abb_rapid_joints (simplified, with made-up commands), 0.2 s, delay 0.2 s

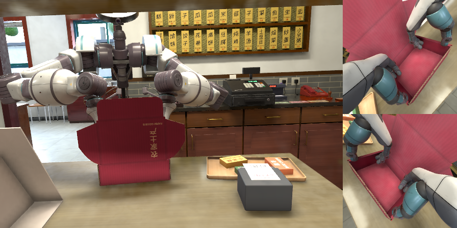R joints 89 37 -76 100 58 -75 46, 729 -66 84, -24 -4 -97, 93 28 -24, 64, tips 22 17 154, 30 101 155, 6 101 155. L joints 73 35 -52 97 53 -84 21, 742 121 84, -23 9 -97, -87 42 25, 64, tips 22 -17 154, 30 -101 155, 6 -101 154. Torso joints 497. Base. Camera 1620 1 386, -96 18 -19, 19 98 -4
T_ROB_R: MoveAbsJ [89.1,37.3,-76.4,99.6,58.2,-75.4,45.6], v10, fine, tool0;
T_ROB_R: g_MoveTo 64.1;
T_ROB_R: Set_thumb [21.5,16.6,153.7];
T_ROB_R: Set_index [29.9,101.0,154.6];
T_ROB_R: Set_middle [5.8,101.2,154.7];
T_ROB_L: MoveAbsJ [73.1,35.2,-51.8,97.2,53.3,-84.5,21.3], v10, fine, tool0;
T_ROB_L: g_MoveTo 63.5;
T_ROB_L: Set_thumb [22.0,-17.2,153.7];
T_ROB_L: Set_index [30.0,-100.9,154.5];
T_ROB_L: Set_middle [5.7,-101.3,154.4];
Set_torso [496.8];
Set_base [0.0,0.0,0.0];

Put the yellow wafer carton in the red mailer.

T_ROB_R: MoveAbsJ [89.1,37.8,-76.0,100.7,57.4,-74.4,44.5], v30, fine, tool0;
T_ROB_R: g_MoveTo 63.0;
T_ROB_R: Set_thumb [21.2,16.3,153.2];
T_ROB_R: Set_index [29.9,101.3,154.6];
T_ROB_R: Set_middle [5.8,101.2,154.8];
T_ROB_L: MoveAbsJ [72.8,35.6,-51.2,98.1,53.7,-83.5,20.4], v20, fine, tool0;
T_ROB_L: g_MoveTo 65.4;
T_ROB_L: Set_thumb [22.2,-15.2,152.8];
T_ROB_L: Set_index [30.0,-101.2,154.5];
T_ROB_L: Set_middle [5.6,-101.2,154.3];
Set_torso [497.8];
Set_base [0.1,0.0,0.0];
